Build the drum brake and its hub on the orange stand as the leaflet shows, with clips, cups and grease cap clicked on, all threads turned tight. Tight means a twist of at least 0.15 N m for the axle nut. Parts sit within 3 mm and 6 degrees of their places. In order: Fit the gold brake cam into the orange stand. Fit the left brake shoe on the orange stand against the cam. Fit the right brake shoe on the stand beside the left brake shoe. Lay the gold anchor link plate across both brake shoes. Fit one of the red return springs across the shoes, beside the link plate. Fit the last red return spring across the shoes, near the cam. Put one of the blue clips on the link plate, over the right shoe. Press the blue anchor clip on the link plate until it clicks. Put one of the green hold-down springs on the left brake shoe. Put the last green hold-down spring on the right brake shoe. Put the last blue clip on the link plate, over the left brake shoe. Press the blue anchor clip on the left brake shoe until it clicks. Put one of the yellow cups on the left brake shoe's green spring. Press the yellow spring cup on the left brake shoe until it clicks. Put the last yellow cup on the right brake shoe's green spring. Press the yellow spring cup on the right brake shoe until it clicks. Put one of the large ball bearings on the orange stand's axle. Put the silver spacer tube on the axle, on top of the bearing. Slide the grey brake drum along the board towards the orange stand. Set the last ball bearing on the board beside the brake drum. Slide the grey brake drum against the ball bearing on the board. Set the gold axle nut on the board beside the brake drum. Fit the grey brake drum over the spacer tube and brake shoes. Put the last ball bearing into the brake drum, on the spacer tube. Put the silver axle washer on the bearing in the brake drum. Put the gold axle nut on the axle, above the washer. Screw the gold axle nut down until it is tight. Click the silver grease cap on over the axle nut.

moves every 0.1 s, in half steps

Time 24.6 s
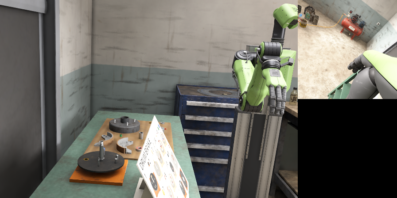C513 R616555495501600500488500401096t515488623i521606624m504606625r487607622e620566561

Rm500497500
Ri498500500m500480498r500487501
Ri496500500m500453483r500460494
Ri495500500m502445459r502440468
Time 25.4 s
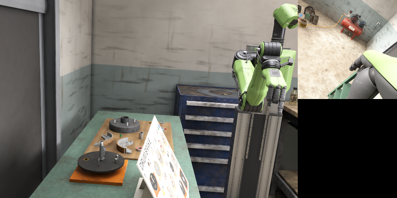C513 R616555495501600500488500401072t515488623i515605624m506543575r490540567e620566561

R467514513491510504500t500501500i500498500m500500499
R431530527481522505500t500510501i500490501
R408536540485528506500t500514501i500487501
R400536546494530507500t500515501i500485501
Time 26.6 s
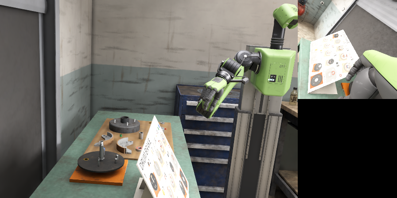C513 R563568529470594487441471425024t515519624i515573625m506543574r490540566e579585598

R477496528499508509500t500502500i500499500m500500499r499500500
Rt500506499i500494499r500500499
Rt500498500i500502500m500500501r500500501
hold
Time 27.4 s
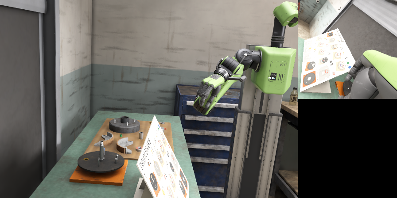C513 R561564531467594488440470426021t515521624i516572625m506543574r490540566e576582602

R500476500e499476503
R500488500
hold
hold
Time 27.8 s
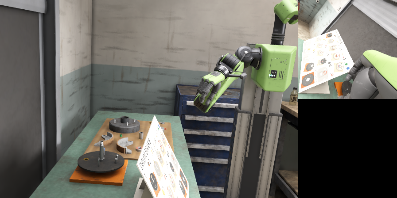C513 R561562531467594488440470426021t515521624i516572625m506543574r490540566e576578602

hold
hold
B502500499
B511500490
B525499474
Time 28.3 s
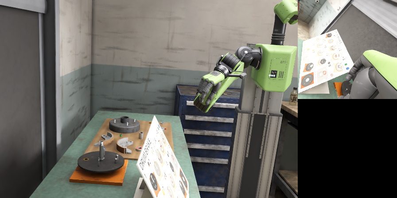C513 R560561531467594488439469427021t515521624i516572625m506543574r490540566e575578601

R498504494500500500500 B540498458
B549498451
B551498450
B545498454
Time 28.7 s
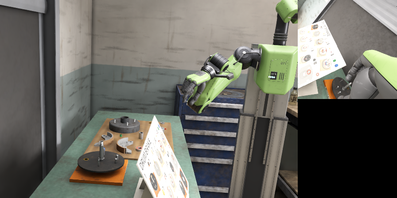C513 R541562528466594493430469436021t515521624i516572625m506543574r490540566e566578596

B534499466
B517500483
R504496505
hold
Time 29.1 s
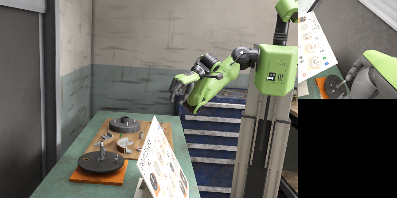C513 R531562528466594495426470441021t515521624i516572625m506543574r490540566e561578594

hold
R499500498
hold
hold
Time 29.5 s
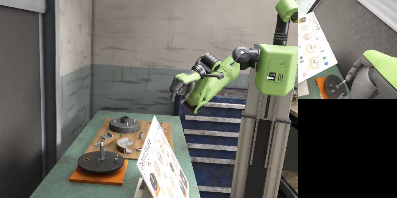C513 R532562528465594495426469440021t515521624i516572625m506543574r490540566e561578594

hold
hold
hold
R485528521508508499500
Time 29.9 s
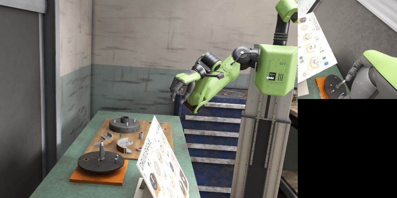C513 R532562528465594495426469440021t515521624i516572625m506543574r490540566e561578594

R469556547516518498500
R457570566520522496500
R454574574521526498500
R452574579523528498500
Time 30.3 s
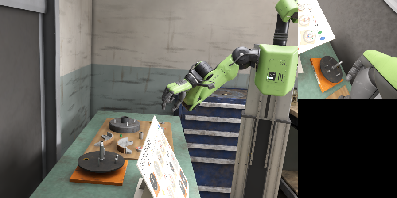C513 R524576542468594513416479449021t515521624i516572625m506543574r490540566e558578608

R452570581523530498500
R452566586522532500500
R451564588520532501500
R451562588520536501500
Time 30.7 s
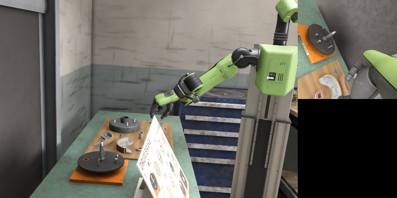C513 R515589558473591533408485465021t515521624i516572625m506543574r490540566e554575622

R452562590517540500500
R454566589513544499500
R456570584510548498500
R468578571506550493500
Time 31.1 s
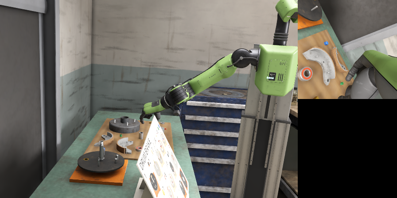C513 R504605581490586550401489499021t515521624i516572625m506543574r490540566e554573628

R483586554501550491500
R498576529498542490500
R509558507496530491500
R510532498498516494500
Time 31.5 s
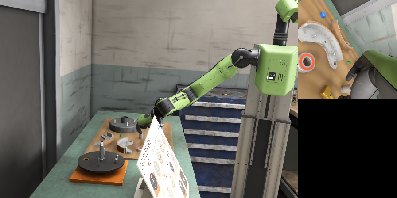C513 R503622588513586550405497530021t515521624i516572625m506543574r490540566e557578622

R506510498
R502500499500500500500
hold
R499504498
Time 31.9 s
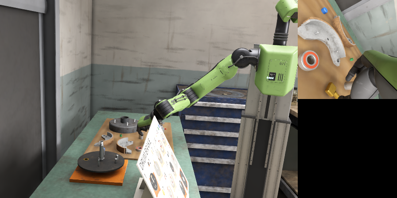C513 R504623588515586549405498532021t515521624i516572625m506543574r490540566e557579621

R499524498497498499500
R502546499495496498500
R503546501
R501534502497498499500
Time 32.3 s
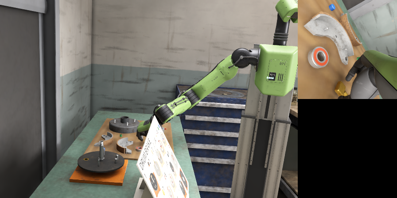C513 R504631588515587547405500531021t515521624i516572625m506543574r490540566e559581621

R500518500
hold
R501502497500500500500t500503501i500498501
Rt500511501i500490501
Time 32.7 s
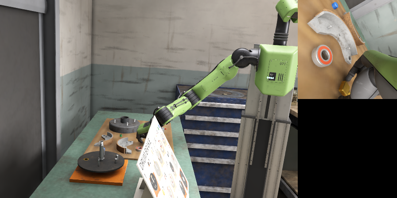C513 R504633588515587546405501530021t515522624i515572625m506543574r490540566e560581621

Ri500489500
R502502499500500500500t501508498i501491498m500500499
Rt501515496i502485496m500500497r500500497
R500502500t502518494i503483495
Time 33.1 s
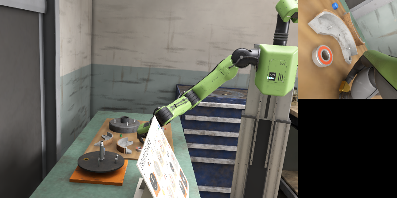C513 R504633588515587546405501530009t515530624i515565625m506543573r490540565e560581621

R500502500t502518495i503482495m500500497r500500497
Rt502518494m500500497r500500497
Rm500500497
Rt502517495m500500497r500500497
Rt502516495i503484495m500500497r500501497
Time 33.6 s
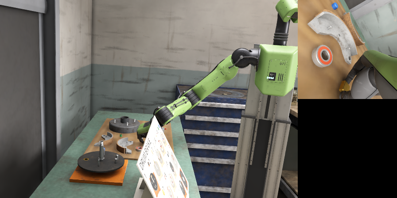C513 R504633588515587546405500530008t515531624i515564626m507544569r490540561e560581621

R500500500
R500484500503500501500t502515495i502485495m500500497r500501498
R493462498502496506500t502514496m500500497r500501498
R471442498498482518500t501510497i501490497
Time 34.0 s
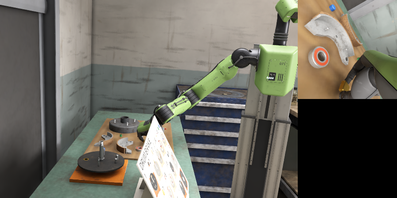C513 R504630588514587547405499530008t515531624i515564626m507544565r490541557e559580622

R450432498494470528500t501507498i501493498m500501499r500501499
R434444490483468534500t500509498i501491498
R427462479473470536500t501512497i502488497r500501500
R427476468464472534500t501514496i502486496
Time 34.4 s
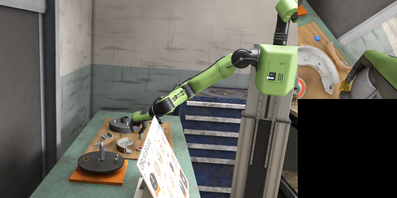C513 R489617585481591536403477509009t515530624i515565626m507545563r490543556e554571633

R430484463458474530500t501515495i502485495
R436488463453474523500t501516495i502484495m500501499
R444488462451474517500t502517495
R453490463448474510500i503483495
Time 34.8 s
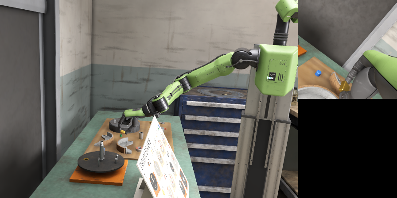C513 R474614575461592500408461501009t515531624i515564625m507545562r490543556e550563640

R463490465447476502500
R474488472447476495500
R480486478448476488500
R489484483450476481500t501515495i502485495
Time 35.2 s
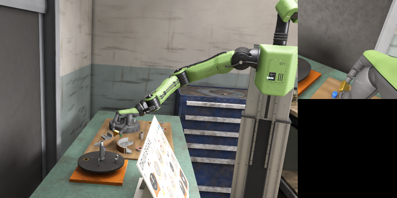C513 R468612567468585458407464499009t515531624i516564626m507545562r490543556e547554644

R495482487454476475500
R502480495456478470500i502486496
R509478501460478464500t502515496
R516474507464478463500t502516495i502484495
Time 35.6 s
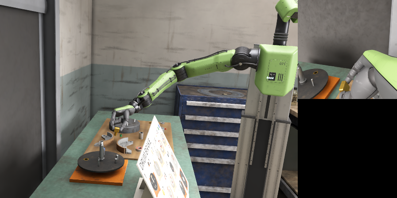C513 R469608565491572431402481493009t515531624i516564626m507545562r490543556e545547646

R518474512469480460500
R519476514475484465500i502484495
R516480513482488471500
R510488509491494482500
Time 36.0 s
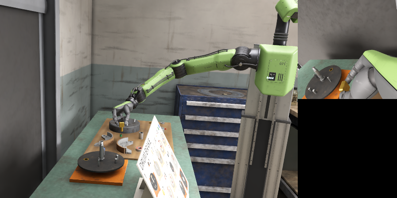C513 R474602567521553418402507480009t515531624i515564626m507545562r490543556e543543646

hold
hold
R502500499
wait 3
R502500499
hold
hold
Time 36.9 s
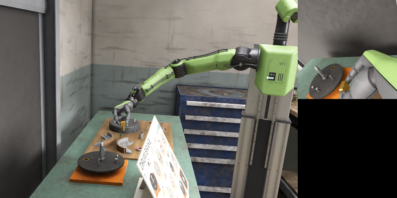C513 R475601567523551417403509479009t515531624i515564626m507545562r490543556e543543646

hold
B503500500
B511500499
Rt502515496i502485495 B523500497
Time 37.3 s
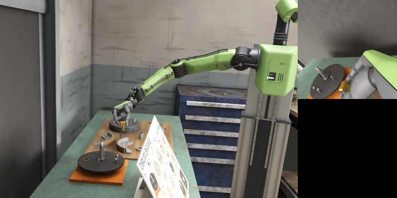C513 R474601565523551417403509479009t515531624i515564626m507545562r490543556e543543643

B536500493
B546499490
B554499490
B559499491
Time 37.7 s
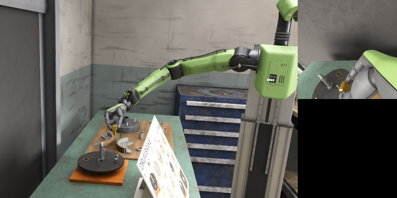C513 R466601548521551417402509481009t515530624i515564625m507545562r490543556e537543628

B563499492
B564499492
B562499493
B557499493
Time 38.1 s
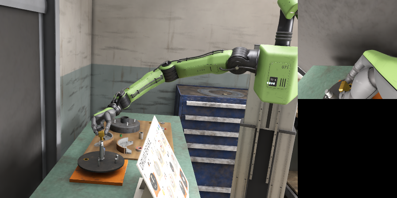C513 R456602529519552417402509483009t515530624i515564625m507545562r490543556e528543605

B551499494
B542499496
B531500498
B519500500
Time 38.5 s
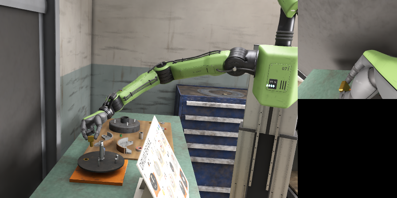C513 R448602514518552416402510485009t515530624i515564625m507545562r490543556e521543590

hold
hold
hold
hold
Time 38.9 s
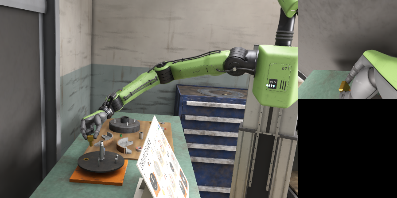C513 R448601515518551416402509485009t515530624i515564625m507545562r490543556e520543588

hold
R488526498501518504500 B500500500
R480548504501532508500
R486556508499530509500
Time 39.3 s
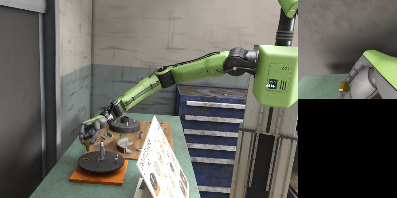C513 R444608515504552415400506499009t515530624i515564625m507545562r490543556e522548589

R494552507498520507500
R499534503
hold
R500500500500502500500
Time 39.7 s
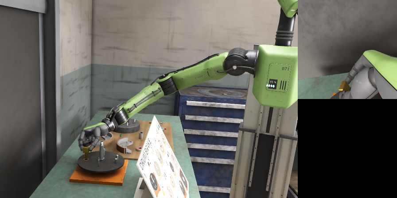C513 R444614515497552414400504505009t515530624i515564625m507545562r490543556e526557588

R500498500
hold
hold
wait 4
R503500501501498502500
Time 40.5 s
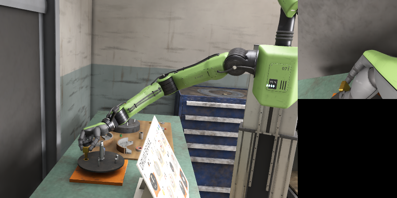C513 R443614515497552414400504506009t515530624i515564625m507545562r490543556e526556588

R503504501
R503510503499500503500
R503514501499500503500
R503512501499500503500
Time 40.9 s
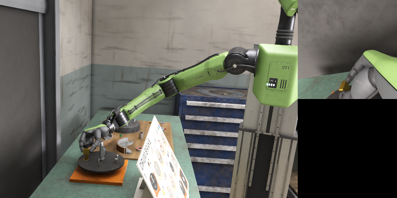C513 R444616516496552414400502505009t515530624i515564625m507545562r490543556e527559587

hold
R500504500
hold
hold
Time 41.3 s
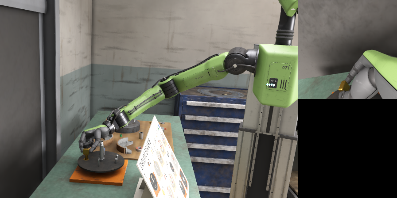C513 R444616516496551414400501505009t516530624i515564625m507545562r490543556e527560587

R498502501498498501500
R496502501497496503500
R497502499
R499502498
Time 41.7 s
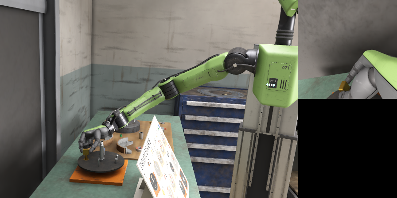C513 R444617516497550413400499504009t516530625i515564625m507545562r490543556e528561586

R501500497
R504500499
hold
R501500502
